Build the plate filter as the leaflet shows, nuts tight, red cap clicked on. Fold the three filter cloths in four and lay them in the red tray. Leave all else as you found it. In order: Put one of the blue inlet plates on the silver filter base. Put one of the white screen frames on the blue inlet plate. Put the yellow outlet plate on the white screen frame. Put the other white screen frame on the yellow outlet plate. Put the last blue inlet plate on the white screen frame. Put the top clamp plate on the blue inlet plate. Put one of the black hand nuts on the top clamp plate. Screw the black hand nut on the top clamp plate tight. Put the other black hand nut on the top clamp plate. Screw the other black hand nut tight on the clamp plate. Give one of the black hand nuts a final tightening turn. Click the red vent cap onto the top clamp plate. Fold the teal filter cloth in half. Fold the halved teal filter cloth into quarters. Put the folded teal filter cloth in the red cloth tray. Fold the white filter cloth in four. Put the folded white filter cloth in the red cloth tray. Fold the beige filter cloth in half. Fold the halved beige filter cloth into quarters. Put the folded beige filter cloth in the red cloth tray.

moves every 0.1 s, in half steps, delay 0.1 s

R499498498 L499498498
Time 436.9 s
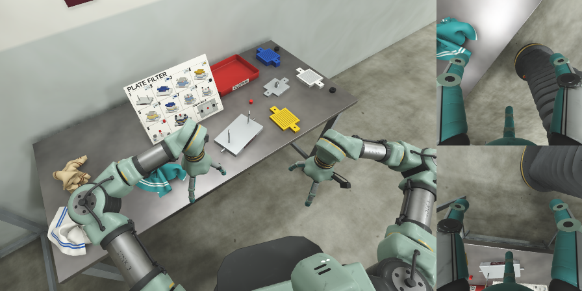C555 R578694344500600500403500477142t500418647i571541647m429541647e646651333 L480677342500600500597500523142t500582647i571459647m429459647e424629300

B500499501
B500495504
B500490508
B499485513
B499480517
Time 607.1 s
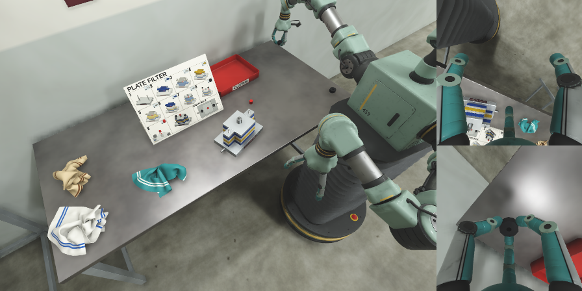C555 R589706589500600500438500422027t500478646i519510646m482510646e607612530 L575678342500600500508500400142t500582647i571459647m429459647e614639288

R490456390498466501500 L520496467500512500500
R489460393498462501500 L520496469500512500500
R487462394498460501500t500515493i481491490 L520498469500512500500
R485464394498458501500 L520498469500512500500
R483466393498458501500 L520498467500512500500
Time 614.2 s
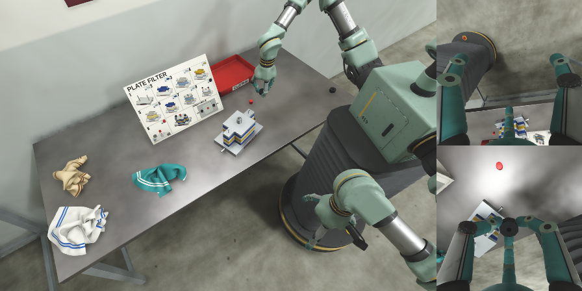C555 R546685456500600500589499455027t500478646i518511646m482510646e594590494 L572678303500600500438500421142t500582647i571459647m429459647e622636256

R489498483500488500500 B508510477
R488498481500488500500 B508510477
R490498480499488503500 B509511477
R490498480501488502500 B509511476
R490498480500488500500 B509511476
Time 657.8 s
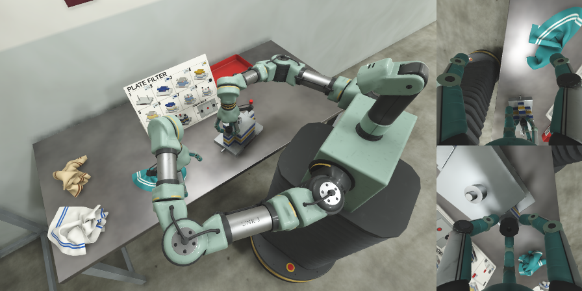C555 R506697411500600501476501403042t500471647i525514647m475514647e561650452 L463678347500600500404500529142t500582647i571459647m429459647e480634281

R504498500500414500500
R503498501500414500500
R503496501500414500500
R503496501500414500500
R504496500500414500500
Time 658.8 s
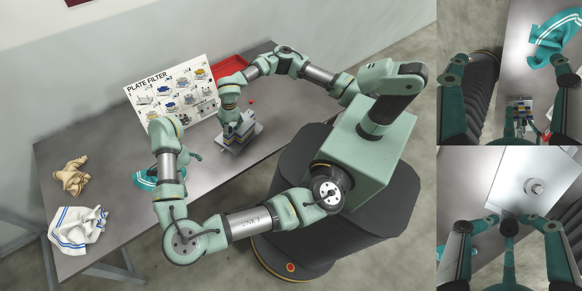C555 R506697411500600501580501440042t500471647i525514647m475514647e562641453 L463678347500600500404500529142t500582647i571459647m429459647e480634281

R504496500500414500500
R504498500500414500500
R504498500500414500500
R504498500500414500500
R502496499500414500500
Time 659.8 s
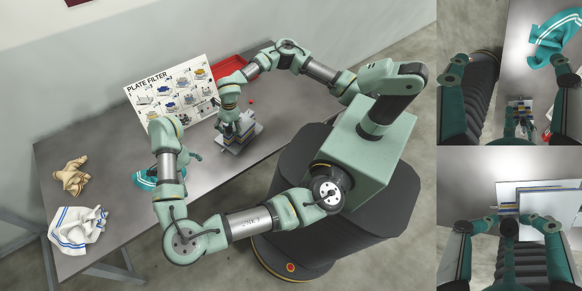C555 R506697411499600500595500530042t500471647i525514647m475514647e563635453 L463678347500600500404500529142t500582647i571459647m429459647e480634281

hold
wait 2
Rt500505500i495497500m505497500
hold
Rt500505500
Rt500505500i495497500m505497500
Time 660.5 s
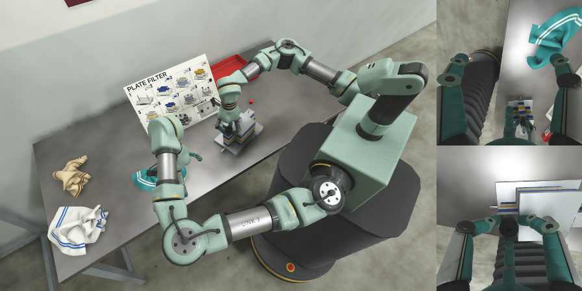C555 R506697411499600500595501530032t500476647i521512647m479512647e563635453 L463678347500600500404500529142t500582647i571459647m429459647e480634281

Rt500505500i495497500m505497500
Rt500500499i499499500m502499500
Rt500504498i495497497m504497497
Rt500507496i491495495m509495495
Rt500510496i488493494m512493494
hold
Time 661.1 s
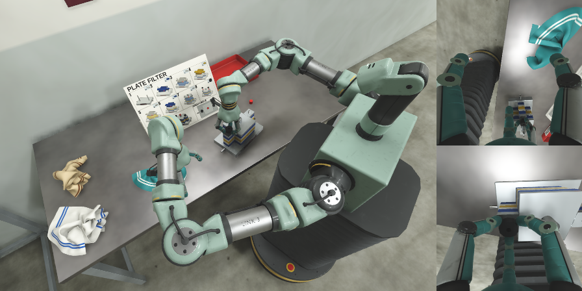C555 R506698411499600500595500530028t500477646i519511646m481511646e563635453 L463678347500600500404500529142t500582647i571459647m429459647e480634281

R504496499
Rt500506498i492496497m508496497
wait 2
R504496499500508500500
R504496499500536500500
R504496499500568500500
R504496500500594500500
R504498500500606500500
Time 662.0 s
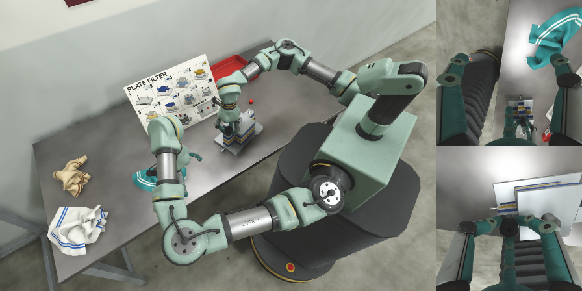C555 R506697411500600500599500510028t500477646i520510647m482511646e563636453 L463678347500600500404500529142t500582647i571459647m429459647e480634280

R503498501501610502500
R504498500501612502500t500507497i490496495m507494496
R503496501501612502500
R502496499498612501500i490496496m508494496
R502496499498612501500
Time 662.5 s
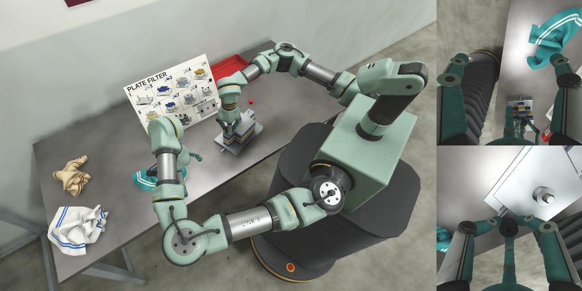C555 R506698411500600501585501447028t500477646i519510646m481511646e562639453 L463678347500600500404500529142t500582647i571459647m429459647e480634280

R502496499500612500500
R502496499500612500500
R502496499500612500500
R502496499501610502500
R504496499501610502500
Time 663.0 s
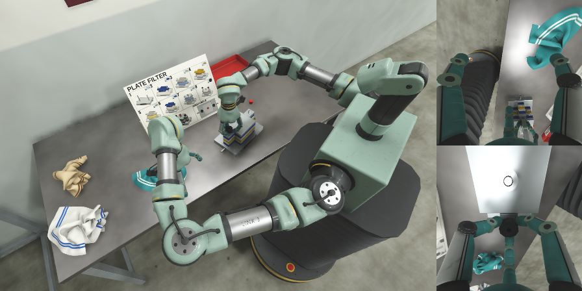C555 R506698411500600500525500403028t500478646i519511647m482511646e562643453 L463678347500600500404500529142t500582647i571459647m429459647e480634281

R504498500501610502500
R504498500500612500500t500507498i489496496m509493496
R503496501500612500500i489496495
R503496501500612500500
R503498501500612500500t500506498i492496496m507494496
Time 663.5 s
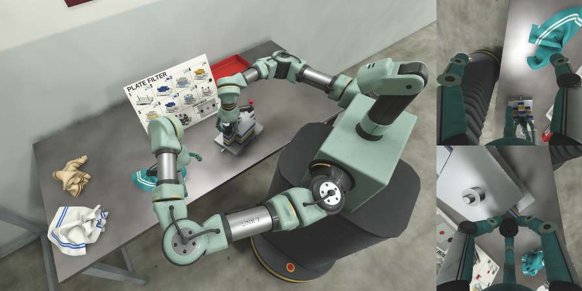C555 R506698411500600500447501415028t500478646i519511647m481511647e561649452 L463678347500600500404500529142t500582647i571459647m429459647e480634280

R503498501501612502500
R503498501501604502500
R503496501501574502500
hold
R504496500500516500500
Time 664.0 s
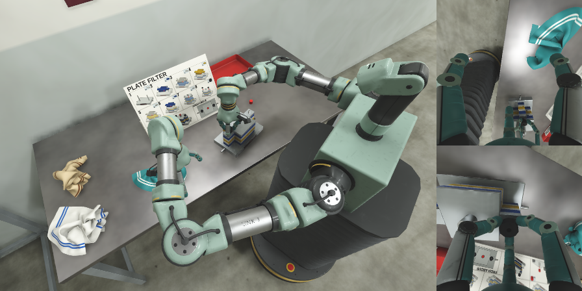C555 R506698411500600501406501466028t500478646i519511646m481511646e561653452 L463678347500600500404500529142t500582647i571459647m429459647e480634281

hold
hold
Ri491497497m507494497
Rt500503499i496499499m503497499
Rt500499500i501500500m499500500
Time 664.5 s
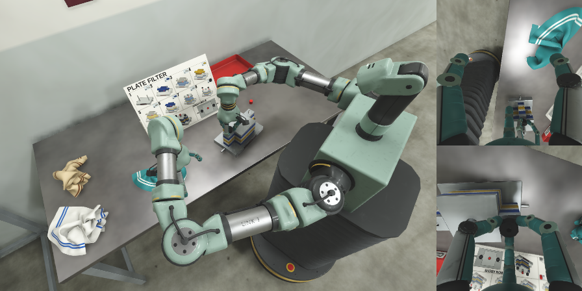C555 R506698411501600501405501470028t500478646i519511646m481511646e561653452 L463678347500600500404500529142t500582647i571459647m429459647e480634281

Rt500498500i502500500m499501500
R503498501t500497500i503501500m498501500
Rt500496500i503502500m497502500
Rt500495500i504502500m496502500
Ri503502500m496502500
R504498499
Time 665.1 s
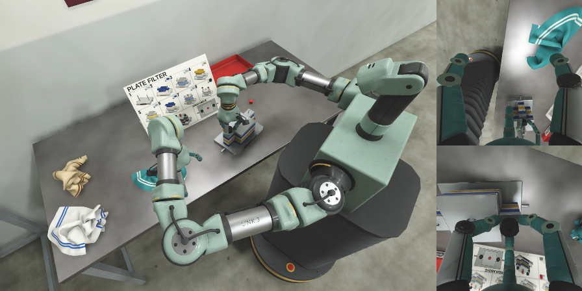C555 R506698411501600501405501470037t500473647i523513647m478514647e561653452 L463678347500600500404500529142t500582647i571459647m429459647e480634281

hold
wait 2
R504498500500494500500
R503498501500472500500
R503498501500446500500
R503496501500426500500
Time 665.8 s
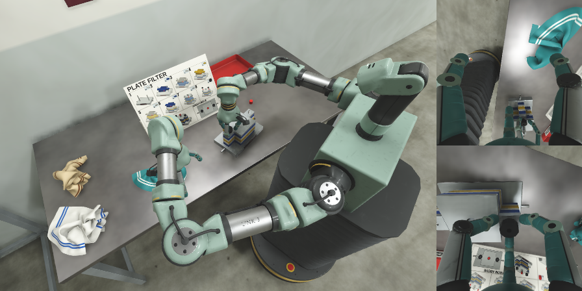C555 R506698411501600501406501467042t500471647i525514647m475515647e561653452 L463678347500600500404500529142t500582647i571459647m429459647e480634281

R504496500500418500500
R504496500500414500500
R504496499500414500500
R502498499500414500500
R502498499500414500500
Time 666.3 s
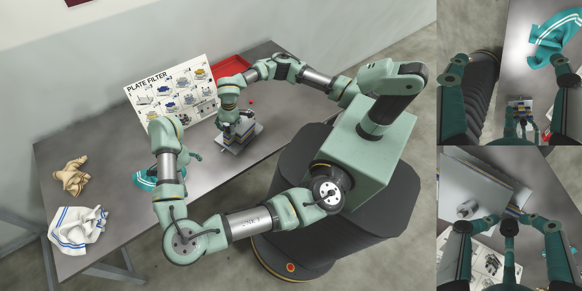C555 R506698411500600501440501420042t500471647i525514647m475515647e561647452 L463678347500600500404500529142t500582647i571459647m429459647e480634281

R503498501500414500500
R503498501500414500500
R503496501500414500500
R504496500500414500500
R504496500500414500500
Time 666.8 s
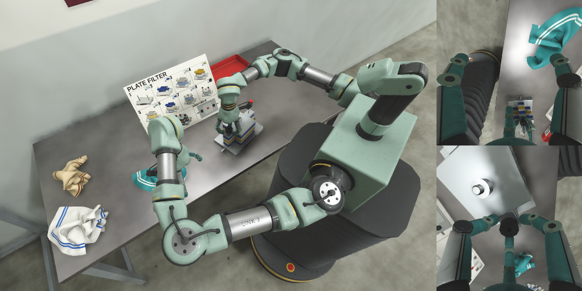C555 R506698411500600501494501400042t500471647i525514647m475515647e562643453 L463678347500600500404500529142t500582647i571459647m429459647e480634281

R504496500500414500500
R504498500500414500500
R504498500500414500500
R503498501500414500500
R504498500500414500500
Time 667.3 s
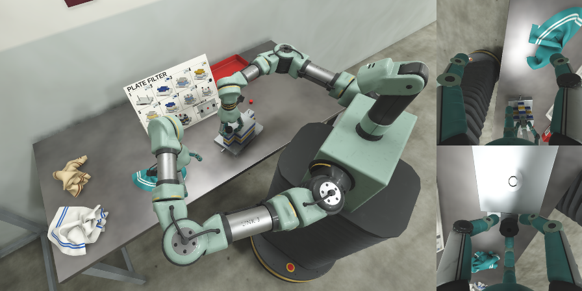C555 R506698411499600501549501413042t500471647i525514647m475515647e562639453 L463678347500600500404500529142t500582647i571459647m429459647e480634281

R504498500500414500500
R504496500500414500500
R503496501500414500500
R503498501500414500500
R502498499500414500500
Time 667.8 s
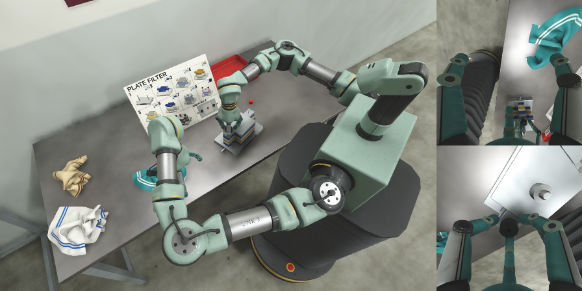C555 R506698411499600500586501449042t500471647i525514647m475515647e563636453 L463678347500600500404500529142t500582647i571459647m429459647e480634281

R504498499500414500500
R504496499500414500500
R504496500500414500500
R503496501500420500500
R503498501500442500500
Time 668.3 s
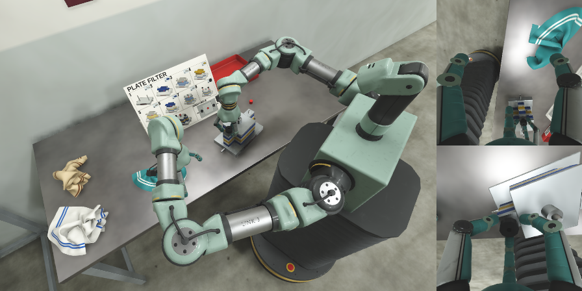C555 R506698411499600500599501511042t500471647i525514647m475515647e563633452 L463678347500600500404500529142t500582647i571459647m429459647e480634281

hold
hold
hold
hold
hold
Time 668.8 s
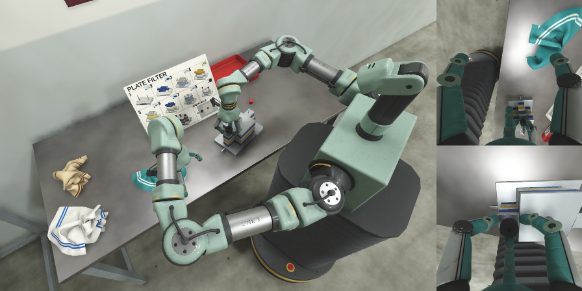C555 R506698411499600500595501530042t500471647i525514647m475515647e563632452 L463678347500600500404500529142t500582647i571459647m429459647e480634281

hold
Rt500505500i495498500m505497500
hold
Rt500505500i495497500m505497500
Rt500505500i495497500m505497500
Rt500505500i495497500m505497500
Rt500501500i499499500m501499500
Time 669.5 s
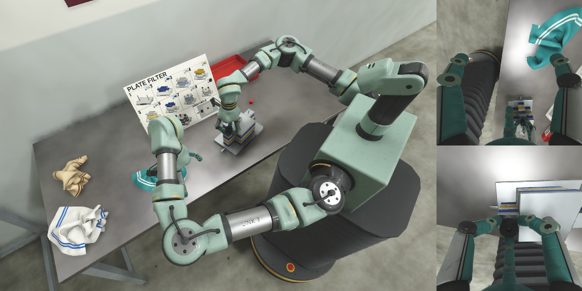C555 R506698411499600500595501530030t500477647i520512647m480512647e563632452 L463678347500600500404500529142t500582647i571459647m429459647e480634281

Rt500503498i495497497m505497497
R504498499t500507497i491495495m509494495
Rt500509496i488493494m512493494
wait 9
R504496500500508500500
R504496500500536500500
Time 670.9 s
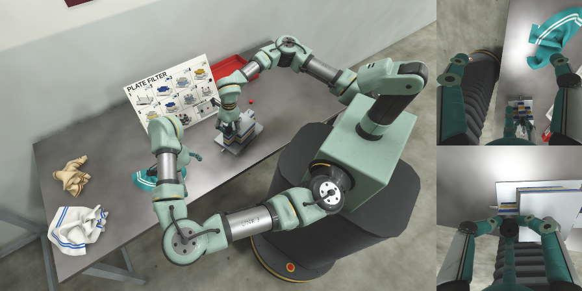C555 R506698411499600500595501530028t500478646i519511647m482511647e563632452 L463678347500600500404500529142t500582647i571459647m429459647e480634280

R504496500500568500500
R504496500500594500500
R504496500501606502500
R504496500501610502500
R503496501501612502500
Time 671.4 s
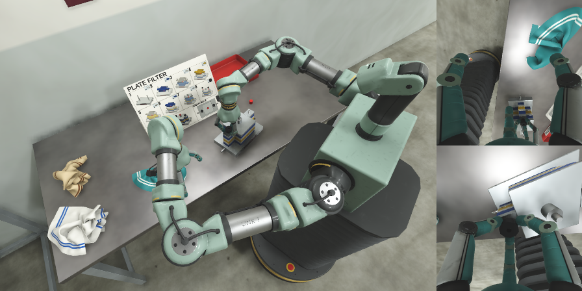C555 R506698411500600500598501482028t500478646i520510646m482511647e563634453 L463678347500600500404500529142t500582647i571459647m429459647e480634280

R503496501498612501500
R503496501498612501500
R503496501500612500500
R502496499500612500500
R504496499500612500500t500507498i490496496m509493496
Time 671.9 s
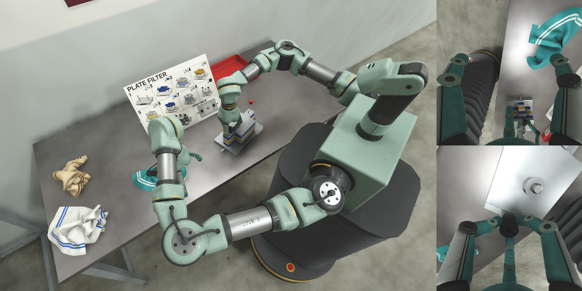C555 R506698411499600500565500424028t500478646i519510646m482512647e563637453 L463678347500600500404500529142t500582647i571459647m429459647e480634280

R504496499501612502500t500507497i489496495m509492495
R504496499501610502500
R503496501501610502500
R503496501500610500500
R503496501500612500500
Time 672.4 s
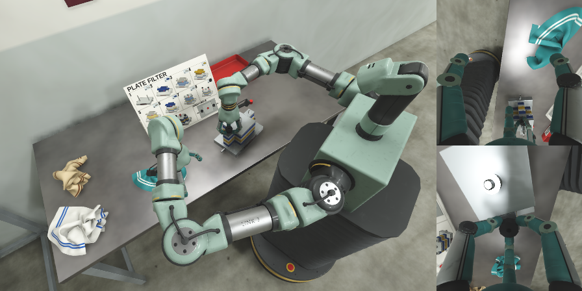C555 R506698411500600501496501400028t500478646i519510646m481511647e562641453 L463678347500600500404500529142t500582647i571459647m429459647e480634281

R503496501500612500500
R502496499501612502500
R504496499501612502500
R504496500501612502500
R504496500498604501500t500508497i489495495m510493495
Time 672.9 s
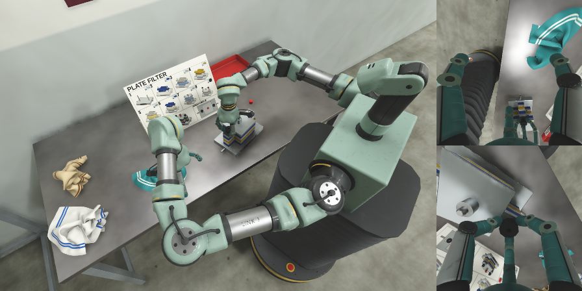C555 R506698411500600501424501435028t500478646i519510646m481511647e561646453 L463678347500600500404500529142t500582647i571459647m429459647e480634281

R503496501498574501500
Rt500506497i490496496m509494495
R504496500500516500500t500505498i492497497m507495496
hold
hold
